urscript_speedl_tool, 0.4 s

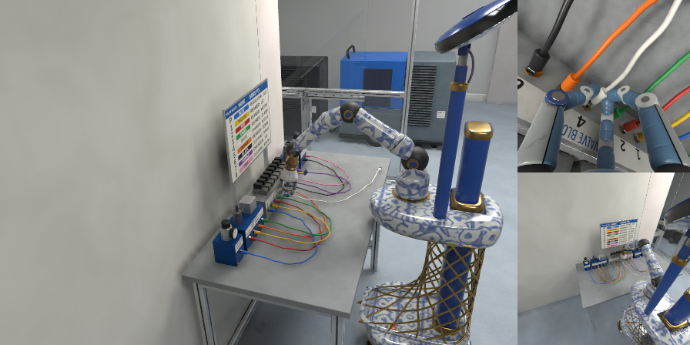R 66 1055 1837, -17 98 7, -15 5 -99, 8, tips 0 -15 146, 7 9 144, -4 8 142. Base. Camera 1928, -3 45 89, 100 7 0

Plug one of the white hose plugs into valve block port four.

speedl(in_tool([-0.004, -0.001, -0.002, 0.09, -0.41, 0.01]), a=5)
rq_move(205)
set_thumb([0.000, 0.000, 0.000])
set_index([0.000, 0.000, 0.000])
set_middle([0.000, 0.000, 0.000])
set_base([0.000, 0.000, 0.000])
